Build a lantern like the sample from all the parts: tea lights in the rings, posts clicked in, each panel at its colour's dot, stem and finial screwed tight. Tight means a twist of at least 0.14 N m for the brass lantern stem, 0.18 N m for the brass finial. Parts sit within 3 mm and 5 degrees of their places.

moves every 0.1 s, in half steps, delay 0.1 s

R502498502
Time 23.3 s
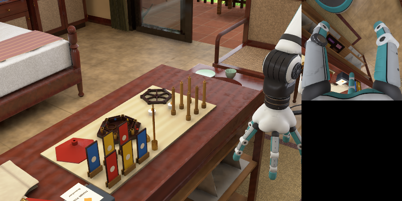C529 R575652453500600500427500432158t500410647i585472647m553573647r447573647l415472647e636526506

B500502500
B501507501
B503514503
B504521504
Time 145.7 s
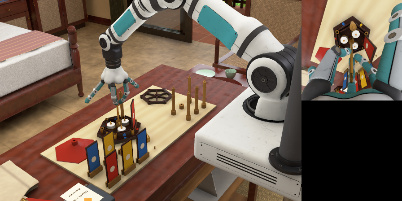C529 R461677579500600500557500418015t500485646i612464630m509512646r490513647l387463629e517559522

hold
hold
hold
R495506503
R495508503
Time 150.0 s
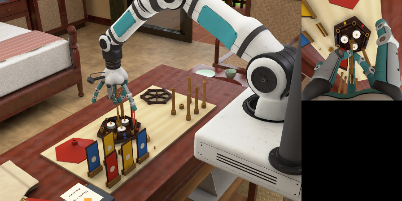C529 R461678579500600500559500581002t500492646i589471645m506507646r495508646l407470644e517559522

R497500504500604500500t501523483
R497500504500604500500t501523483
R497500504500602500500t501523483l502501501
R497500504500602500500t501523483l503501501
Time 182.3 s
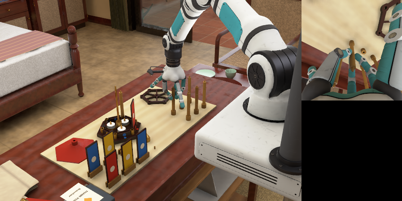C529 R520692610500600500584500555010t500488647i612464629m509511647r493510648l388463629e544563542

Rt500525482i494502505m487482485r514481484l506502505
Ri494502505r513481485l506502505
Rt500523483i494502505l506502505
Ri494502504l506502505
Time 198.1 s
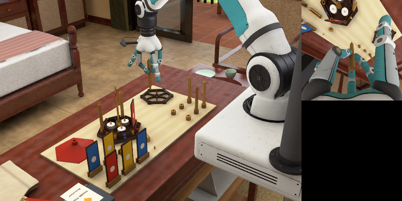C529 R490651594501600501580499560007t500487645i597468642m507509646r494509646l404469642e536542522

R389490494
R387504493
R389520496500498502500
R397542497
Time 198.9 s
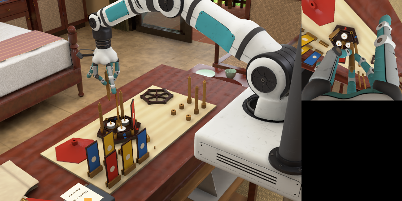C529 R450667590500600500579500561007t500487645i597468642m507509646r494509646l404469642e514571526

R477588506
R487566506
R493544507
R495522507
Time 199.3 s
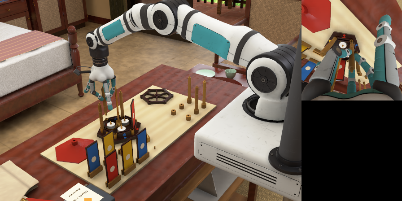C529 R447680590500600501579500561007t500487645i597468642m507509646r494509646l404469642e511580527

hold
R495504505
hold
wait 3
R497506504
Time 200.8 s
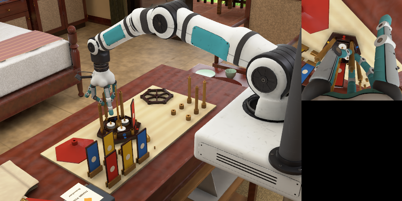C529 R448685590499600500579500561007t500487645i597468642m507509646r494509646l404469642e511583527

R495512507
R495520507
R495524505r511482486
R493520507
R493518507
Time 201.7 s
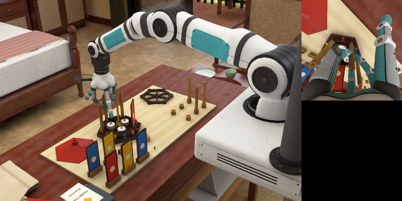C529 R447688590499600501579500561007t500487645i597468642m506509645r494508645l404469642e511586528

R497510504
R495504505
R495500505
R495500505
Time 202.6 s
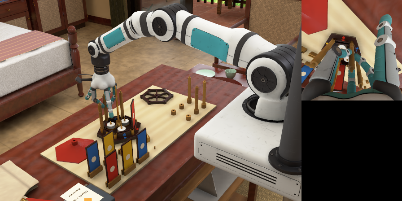C529 R447688590499600500579500561007t500487646i597468642m506509646r494508646l404469642e511585528

Rt500499500m500501500r500501500
Rm500500499r500500499
Rt500500499m500500499r500500499
Rt500499499m501501499r499501499l499500499
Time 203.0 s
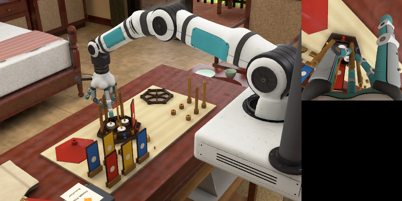C529 R448687590499600500579500561011t500485646i598468642m508511646r493510646l404469642e511585528

Rt500497499m502503499r498503499
Rt500497500r498503500
Rt500499500i503499498m502502500l496499498
Rt500500501i509497494m501502501r498503501l490497493
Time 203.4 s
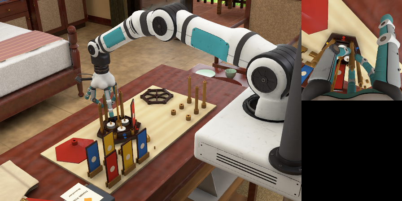C529 R447687590499600500579500561017t500482645i598468641m509513645r491512645l403469642e511585528

Ri510497493m501501501l489496492
Ri510497492m501501501l491497492
R495498505t500499501i507498494l492497493
R495486505i505498495l493498494
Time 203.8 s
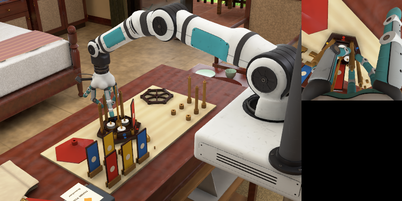C529 R448687590499600500579500561019t500482646i608465633m510514646r489514646l394465635e511585528

R495476505i503499497l493498494
R495468505i502499498l496499496
R497458506t500498499i504499496m502502500r499502500
R499440506i503499497
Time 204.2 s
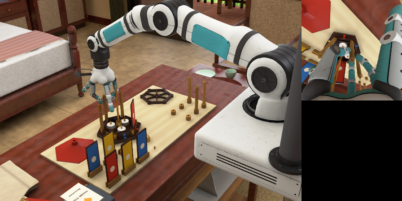C529 R448680590499600500579500561021t500481647i611464631m511515646r489515646l389464631e511581527

R517438509498498500500t500498500l498499498
R542448516498496500500i502499498
R567464521500492500500
R581472523500488500500l497499497
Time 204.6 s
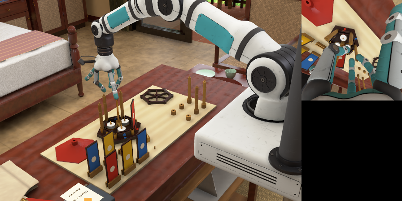C529 R455668592499600500578501563025t500479647i612464630m512516646r488516646l389464631e515569526

R591480523498488498500i501500499
R597486524498488498500
R599492526500488498500
R601496527500488498500
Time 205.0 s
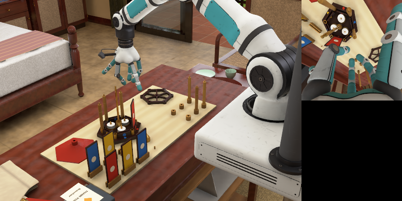C529 R479663597499600500571500571025t500479647i611464631m512516646r488516646l389464631e528553528

R601500525500488498500i502499498
R601504525498488500500
R601508527498486500500
R601512527500486498500i501500499
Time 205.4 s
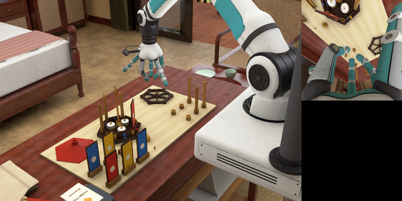C529 R499663601499600500564501576025t500479647i613463629m512516646r488516646l389464631e537548529

R601516525500488498500
R601520525500488498500
R601524527500488498500
R597528526500488498500
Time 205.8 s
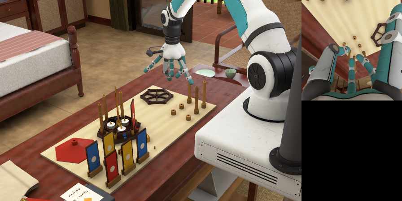C529 R525666607500600500556500583025t500479647i612464630m512516646r488516646l389464631e549545533

R591532523500488500500
R580534519500490500500
R562530516500492498500
R539522511
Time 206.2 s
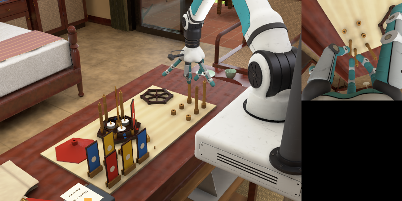C529 R543673610500600500549500587025t500479647i612464630m512516646r488516646l389464631e557547537

R519514508500498498500
R507508505
hold
hold
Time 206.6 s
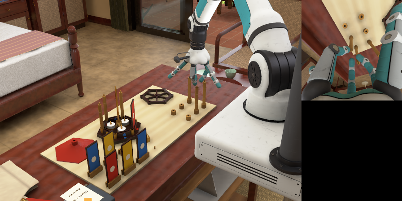C529 R545674611500600500548500588025t500479647i612464630m512516646r488516646l389464631e558548538

hold
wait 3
R500514500
R500528498
R500544500
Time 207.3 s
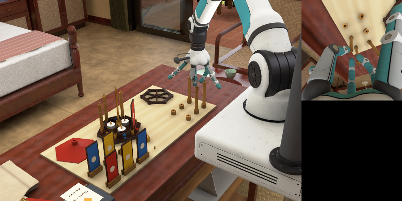C529 R546676611500600500548500588025t500479647i612464630m512516646r488516646l389464631e558549538

R500554502
R500556502
R498554502
R498544502
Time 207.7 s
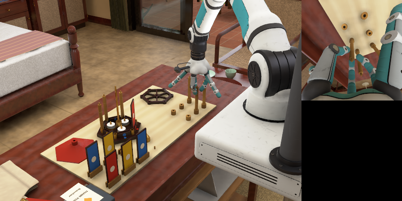C529 R546688611500600500548500588025t500479647i612464630m512516646r488516646l389464631e557556542

R497532504
R498518502
hold
hold
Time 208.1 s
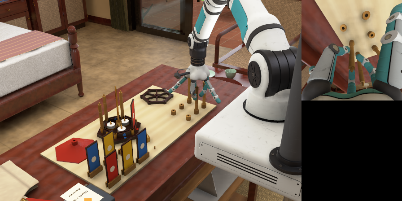C529 R546692611500600500548500588025t500479647i612464630m512516646r488516646l389464631e557559544

Rt500502500m499499500r501499500
Rt500505500m497497500r503496500
Rt500505500
Rt500505500m497496500r503496500
Rt500505500m497496500r503496500
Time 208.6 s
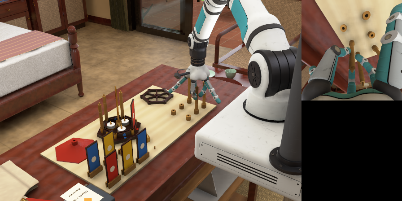C529 R546692611500600500548500588016t500484647i612464630m510514647r491513647l389464631e557559544

Rt500505500m497496500r503496500
Rt500505500m497496500r503496500
Rt500502499m499499499r501499499
Rt500511493i499500500m494492494r506492494l500500499
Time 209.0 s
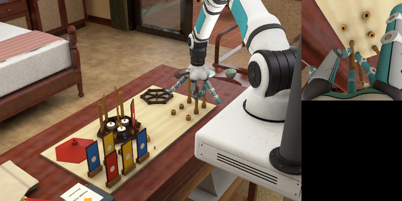C529 R546692611500600500548500588011t500487648i612464630m508512648r492511648l389464631e557558544

Rt500520486i497501503m490485488r510486488l503501502
Rt500525482i494502505m487481485r513482485l505502505
Ri494502505l505502504
Rt500523483i494502504l504501503
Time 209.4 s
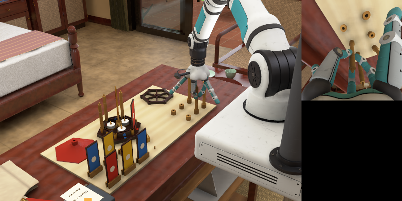C529 R546692611500600500548500588008t500489646i606466635m508511646r493510646l395466636e557559544

Ri494502504l504501503
Ri495501503l506502504
R497500504i493502504m487482485l504501503
R497490504
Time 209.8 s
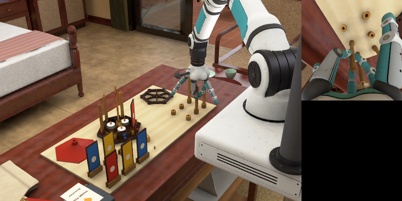C529 R546692611500600500548500588008t500489646i599468640m508511646r493510646l401468640e557558544

R498478502i494502504l502501501
R496466499i495502503l500500499
R492456499
R475442491t500522484i498501501l503501501
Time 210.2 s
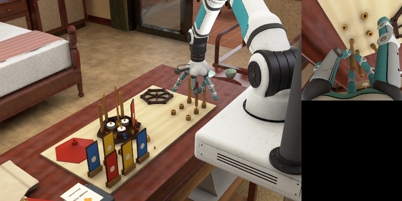C529 R546686610500600500548499588008t500489646i593470644m508511646r493510646l402468641e557555542

R457430480i499500500l507502504
R440426471
R430432463i498500500l506502503
R422440459
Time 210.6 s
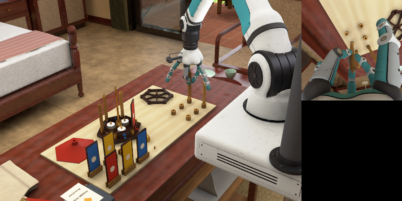C529 R536670605500600501548499588008t500489646i591470644m508511646r493510646l408470644e555545534

R418448458
R415454456
R411458453
R409464453
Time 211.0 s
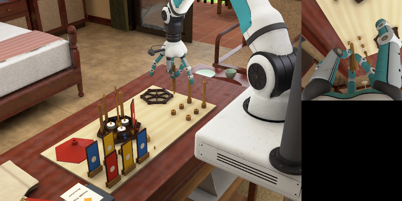C529 R515657593501600501548499588008t500489646i589471645m508511646r493510646l411471645e547535522

R409470453
R407476452
R405482452
R403490452
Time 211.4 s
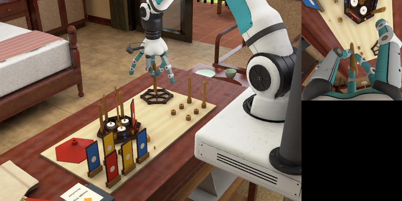C529 R495651582501600501548499588008t500489646i589471645m508511646r493510646l411471645e539533515

R403498452
R406510450
R407522450
R413540455
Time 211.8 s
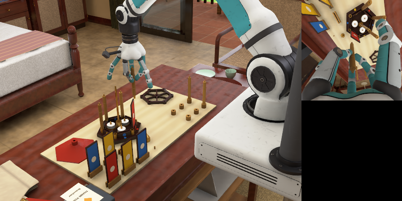C529 R475652570501600501548499588008t500489646i589471645m508511646r493510646l411471645e530536511

R420558461500500502500
R435578468
R449590476
R468592488
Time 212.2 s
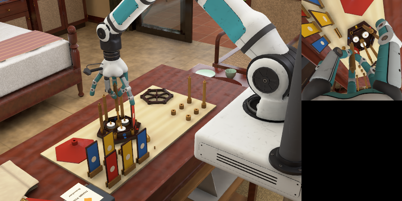C529 R462665563501600500548499588008t500489646i589471645m508511646r493510646l411471645e521543512

R483584495
R494562501
R497540504
R497520504
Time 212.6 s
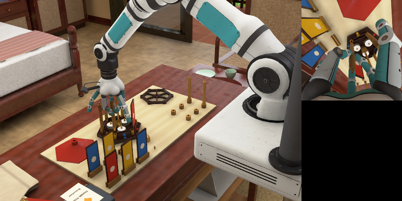C529 R458680561500600500548500588008t500489646i589471645m508511646r493510646l411471645e515553515

hold
hold
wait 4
R500506502
R500508500502500500500
